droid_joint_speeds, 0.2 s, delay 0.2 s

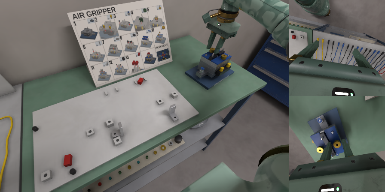R joints 92 66 -71 59 123 -121 126, 515 -579 984, 1 1 -100, 100 -3 1, 34. L joints 37 146 -23 131 162 -85 32, 268 411 1123, 0 0 -100, 0 100 0, 110. Torso joints 285. Base. Head -29 49. Camera 156 -38 1318, 58 -32 -75, -48 -88 0

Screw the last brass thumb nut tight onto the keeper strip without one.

[-0.16, -0.03, 0.28, 0.00, -0.07, -0.13, -1.90, 0.69, 0.00, 0.00, -0.01, 0.00, 0.00, 0.00, 0.00, 0.00, 0.000, 0.000, 0.000, 0.00, 0.00, 0.00]
